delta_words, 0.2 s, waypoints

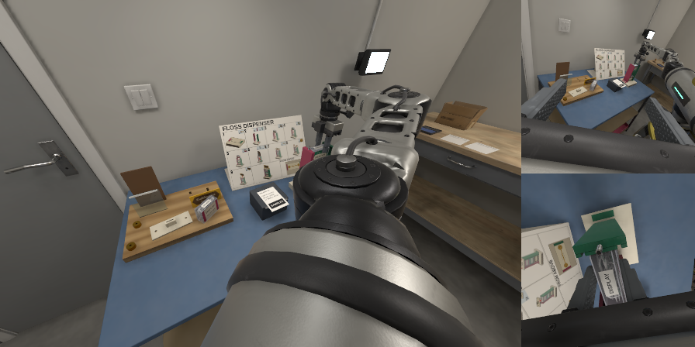R 249 342 635, 0 100 0, 44 0 -90, 32. L -406 62 -175, 34 16 93, 94 -7 -33, 110. Base. Head -66 37. Camera 558, 0 60 80, 100 0 0

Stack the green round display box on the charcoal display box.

R down 38 tipaway 0 close 3 B500500500 E501500
